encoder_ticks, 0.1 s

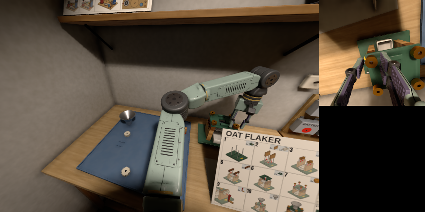R joints 3 107 81 75 75 102 127, 653 -393 169, -1 0 -100, 47 88 0, 36. Torso joints 601. Base. Camera 244 1 550, 83 1 -56, 1 -100 0
2081,3265,2973,2906,2903,3212,3488,36,601,0,0,2048

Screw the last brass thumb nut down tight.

2078,3283,2994,2906,2881,3195,3167,36,601,0,0,2048
